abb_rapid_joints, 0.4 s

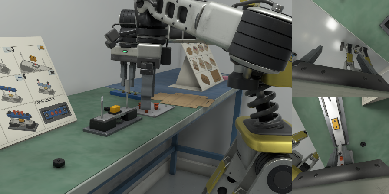R joints 85 29 -79 108 -91 100 11, 394 -77 128, 0 0 -100, 92 -39 0, 17. L joints 90 79 -74 133 101 -102 55, 301 292 166, 0 0 -100, 0 -100 0, 110. Torso joints 405. Base. Camera 255 1020 331, 7 -97 -22, -100 -8 5
T_ROB_R: MoveAbsJ [84.9,29.4,-78.7,108.3,-91.3,99.8,11.1], vmax, fine, tool0;
T_ROB_R: g_MoveTo 16.9;
T_ROB_L: MoveAbsJ [89.7,79.5,-73.8,133.3,101.1,-101.6,55.0], vmax, fine, tool0;
T_ROB_L: g_MoveTo 110.0;
Set_torso [404.8];
Set_base [0.0,0.0,0.0];

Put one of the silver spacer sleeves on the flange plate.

T_ROB_R: MoveAbsJ [84.0,29.5,-79.3,108.5,-92.4,99.0,11.0], vmax, fine, tool0;
T_ROB_R: g_MoveTo 0.0;
Set_base [-0.1,0.0,0.0];
